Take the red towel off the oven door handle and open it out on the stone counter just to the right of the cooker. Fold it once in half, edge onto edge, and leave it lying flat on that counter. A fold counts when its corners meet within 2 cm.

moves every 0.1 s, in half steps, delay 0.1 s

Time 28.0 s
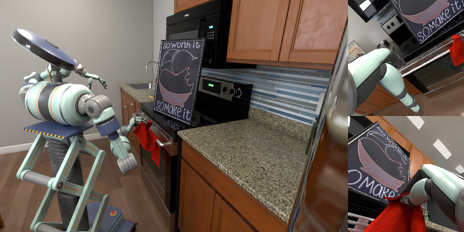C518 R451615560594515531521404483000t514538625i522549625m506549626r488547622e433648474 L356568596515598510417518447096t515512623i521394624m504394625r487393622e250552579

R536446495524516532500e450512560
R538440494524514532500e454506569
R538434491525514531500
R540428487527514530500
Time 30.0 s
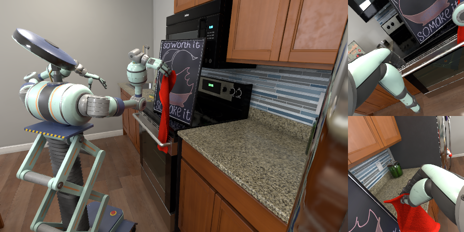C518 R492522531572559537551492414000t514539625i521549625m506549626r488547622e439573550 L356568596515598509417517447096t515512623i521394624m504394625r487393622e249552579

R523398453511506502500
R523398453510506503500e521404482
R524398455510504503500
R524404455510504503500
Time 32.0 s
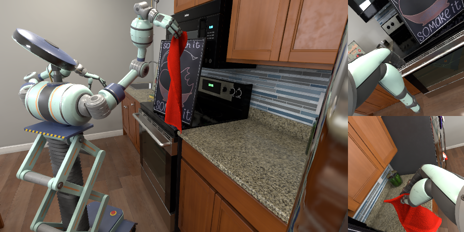C518 R503476511571557541545507411000t514539625i521549625m506549626r488547622e445523533 L356568596515598509417517447096t515512623i521394624m504394625r487393622e250552579

hold
hold
hold
hold
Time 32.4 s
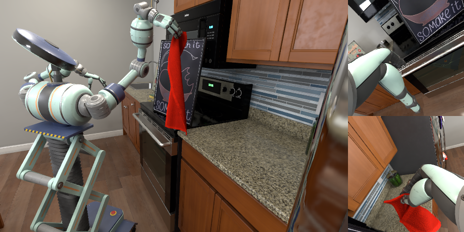C518 R503476511571557541545507411000t514539625i521549625m506549626r488547622e445523533 L356568596515598510417518447096t515512623i521394624m504394625r487393622e250552579

hold
hold
hold
hold
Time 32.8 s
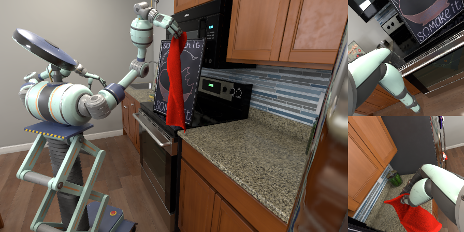C518 R503476511571557541545507411000t514539625i521549625m506549626r488547622e445523533 L356568596515598509417518447096t515512623i521394624m504394625r487393622e250552579

hold
hold
hold
hold
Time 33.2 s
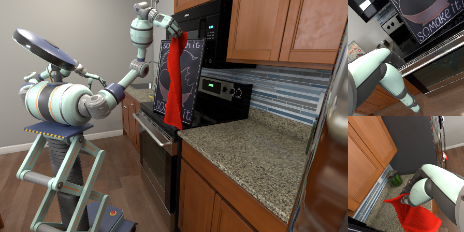C518 R503476511571557541545507411000t514539625i521549625m506549626r488547622e445523533 L356568596515598509417518447096t515512623i521394624m504394625r487393622e250552579

hold
hold
hold
hold
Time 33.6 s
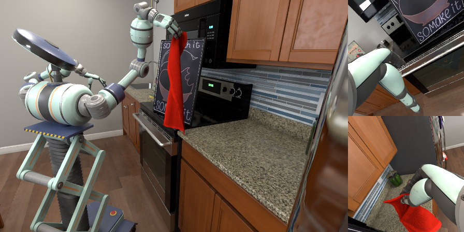C518 R503476511571557541545507411000t514539625i521549625m506549626r488547622e445523533 L356568596515598509417518447096t515512623i521394624m504394625r487393622e250552579

hold
hold
hold
hold
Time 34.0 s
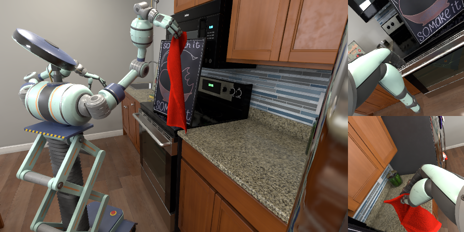C518 R503476511571557541545507411000t514539625i521549625m506549626r488547622e445523533 L356568596515598509417518447096t515512623i521394624m504394625r487393622e250552579

hold
hold
hold
hold
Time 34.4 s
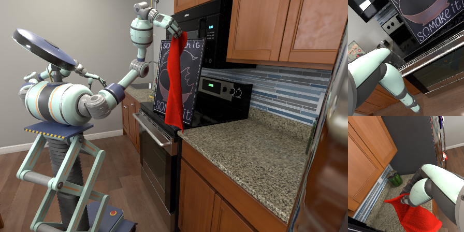C518 R503476511571557541545507411000t514539625i521549625m506549626r488547622e445523533 L356568596515598509417518447096t515512623i521394624m504394625r487393622e250552579

hold
hold
hold
hold
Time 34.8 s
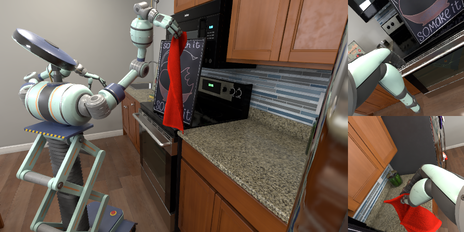C518 R503476511571557541545507411000t514539625i521549625m506549626r488547622e445523533 L356568596515598509417518447096t515512623i521394624m504394625r487393622e250552579

hold
hold
hold
hold
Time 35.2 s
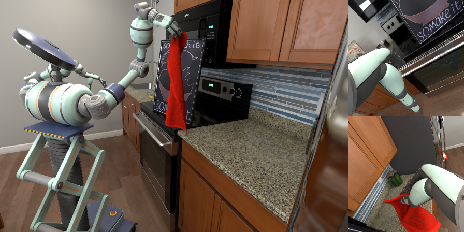C518 R503476511571557541545507411000t514539625i521549625m506549626r488547622e445523533 L356568596515598509417518447096t515512623i521394624m504394625r487393622e250552579

hold
hold
hold
hold
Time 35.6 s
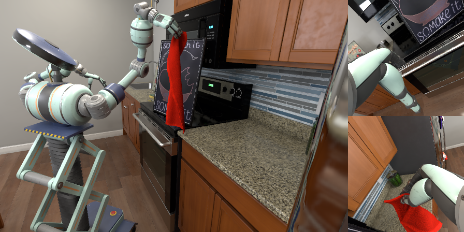C518 R503476511571557541545507411000t514539625i521549625m506549626r488547622e445523533 L356568596515598509417518447096t515512623i521394624m504394625r487393622e250552579

hold
hold
hold
hold
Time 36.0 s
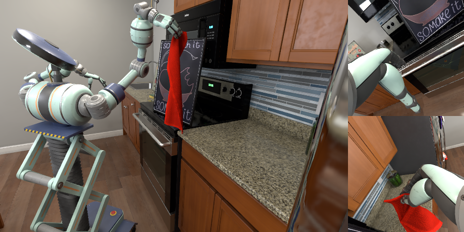C518 R503476511571557541545507411000t514539625i521549625m506549626r488547622e445523533 L356568596515598509417518447096t515512623i521394624m504394625r487393622e250552579

hold
hold
hold
hold
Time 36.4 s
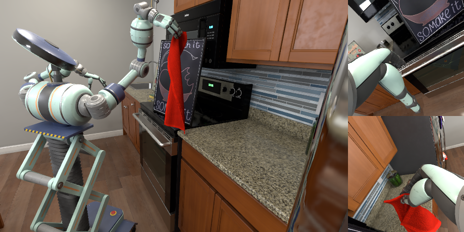C518 R503476511571557541545507411000t514539625i521549625m506549626r488547622e445523533 L356568596515598509417518447096t515512623i521394624m504394625r487393622e250552579

hold
hold
hold
hold
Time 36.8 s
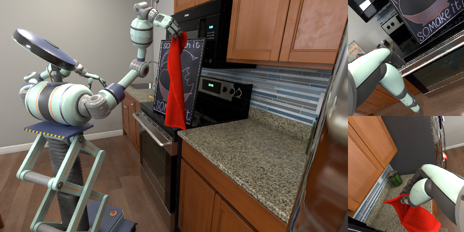C518 R503476511571557541545507411000t514539625i521549625m506549626r488547622e445523533 L356568596515598509417517447096t515512623i521394624m504394625r487393622e250552579

hold
hold
hold
hold
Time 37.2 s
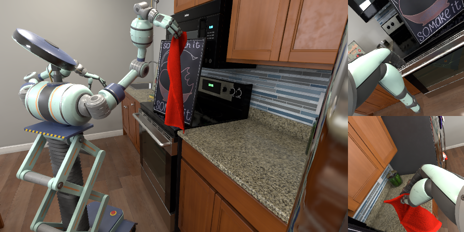C518 R503476511571557541545507411000t514539625i521549625m506549626r488547622e445523533 L356568596515598509417518447096t515512623i521394624m504394625r487393622e250552579

hold
hold
hold
hold
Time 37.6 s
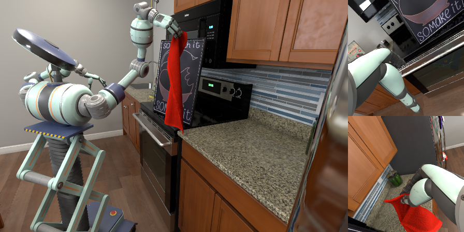C518 R503476511571557541545507411000t514539625i521549625m506549626r488547622e445523533 L356568596515598509417518447096t515512623i521394624m504394625r487393622e250552579

hold
hold
hold
hold
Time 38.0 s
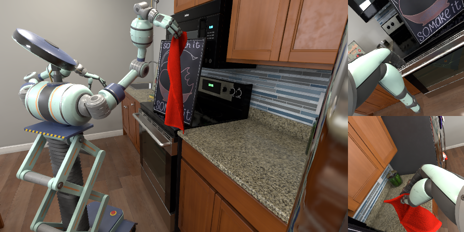C518 R503476511571557541545507411000t514539625i521549625m506549626r488547622e445523533 L356568596515598509417518447096t515512623i521394624m504394625r487393622e250552579

hold
hold
hold
hold
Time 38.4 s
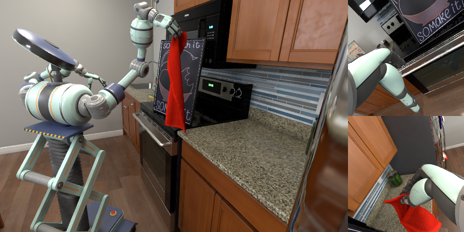C518 R503476511571557541545507411000t514539625i521549625m506549626r488547622e445523533 L356568596515598509417518447096t515512623i521394624m504394625r487393622e250552579

hold
hold
hold
hold
hold
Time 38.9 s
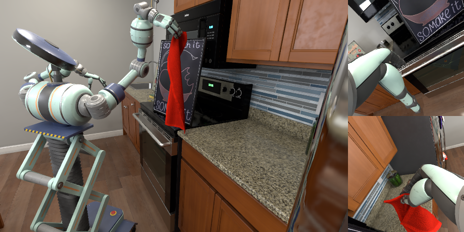C518 R503476511571557541545507411000t514539625i521549625m506549626r488547622e445523533 L356568596515598509417518447096t515512623i521394624m504394625r487393622e250552579

hold
hold
hold
hold
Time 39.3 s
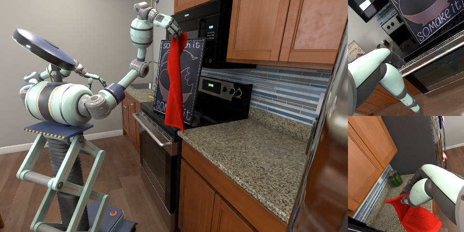C518 R503476511571557541545507411000t514539625i521549625m506549626r488547622e445523533 L356568596515598509417518447096t515512623i521394624m504394625r487393622e250552579

hold
hold
hold
hold
hold
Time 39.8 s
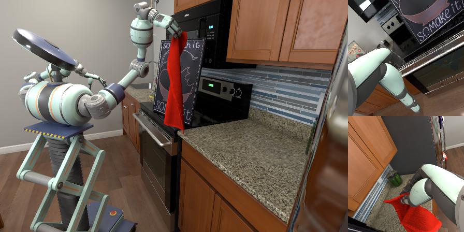C518 R503476511571557541545507411000t514539625i521549625m506549626r488547622e445523533 L356568596515598509417518447096t515512623i521394624m504394625r487393622e250552579

hold
hold
hold
hold
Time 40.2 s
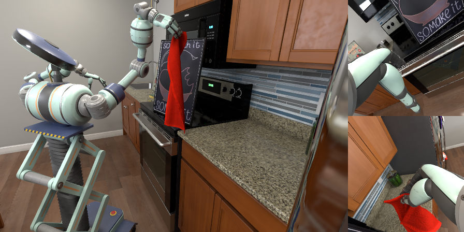C518 R503476511571557541545507411000t514539625i521549625m506549626r488547622e445523533 L356568596515598509417518447096t515512623i521394624m504394625r487393622e250552579

hold
hold
R514494495497486500500
R529492496495472496500
R534490495494468495500 L499496496
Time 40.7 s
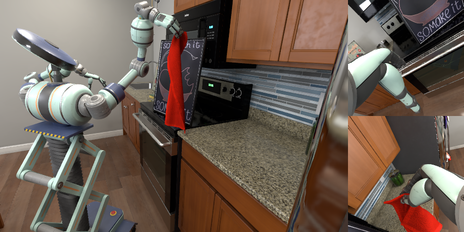C518 R506475512567558547554504416000t514539625i521549625m506549626r488547622e445521532 L356568596515598509417517447096t515512623i521394624m504394625r487393622e250552579

R534490495491468494500e499494498
R533490498491466494500e490488500
R532492499494466495500e494488495
R532492499494468495500
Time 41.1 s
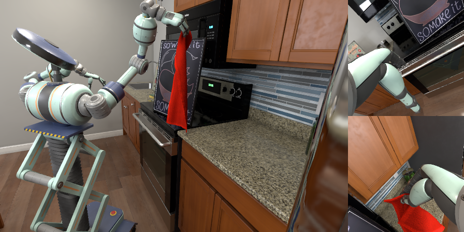C518 R514474512555559559574497433000t514539625i521549625m506549626r488547622e444516528 L356568596515598510417518447096t515512623i521394624m504394625r487393622e249552578

R536494501491468494500
R538496504491468494500
R538498507494468495500
R538498511494466495500
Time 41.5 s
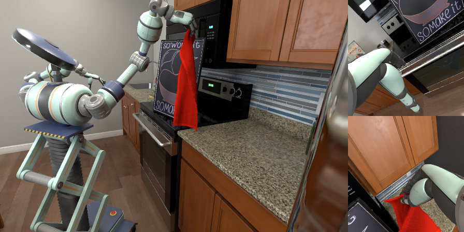C518 R522473514542562567588491454000t514539625i521549625m506549626r488547622e447512522 L356568596515598509417518447096t515512623i521394624m504394625r487393622e249552578

R539500516494468495500
R540502517494470495500
R540502517492470496500
R538502517494472495500
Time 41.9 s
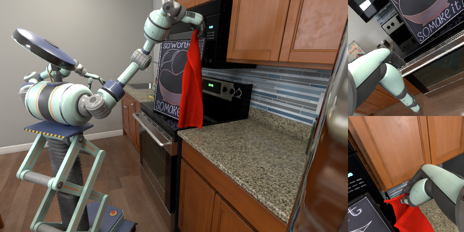C518 R530474519526565571596486477000t514539625i521549625m506549626r488547622e452509514 L356568596515598509417518447096t515512623i521394624m504394625r487393622e249552578

R535502517496476495500
R531502515498484497500
R523502511498490497500
R512502503499496498500
